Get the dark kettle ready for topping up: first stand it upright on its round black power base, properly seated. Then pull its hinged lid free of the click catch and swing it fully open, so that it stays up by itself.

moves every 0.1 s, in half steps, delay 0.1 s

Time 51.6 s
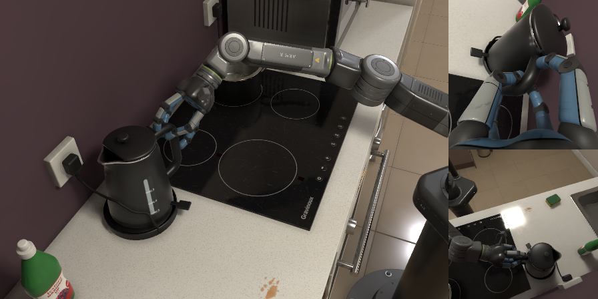C543 R460673452438552441430497571000t500492645i542498645m501506647r428497645e587665487

R504508519t502524483m510459459
Rt502524483r540504499
R502506501506504499500t502524483
R505506489506508499500t502524483
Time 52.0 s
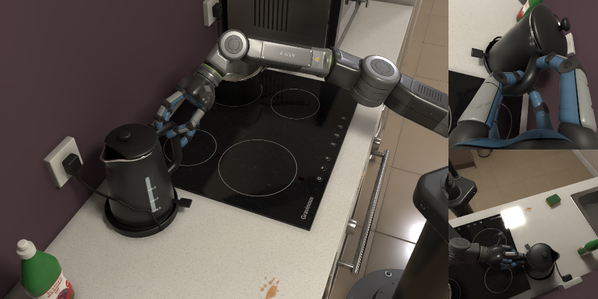C543 R461673454439552440429497570000t500492645i542498645m501506647r428498645e587665487

R507506478506510499500t502524483
R509506475503512499500t502523483r540504499
R508508477t502523484
R506510480500506500500t502523484i453504478m509458459
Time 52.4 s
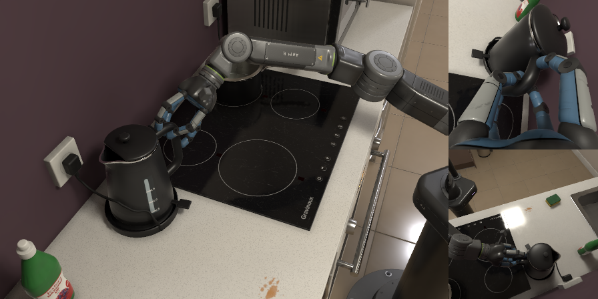C543 R461672452437553444432496573000t500493645i541498645m501506647r428500645e590663490

Rt502523484
Rt502523484
Rt503522484m509458458
Rt503522484
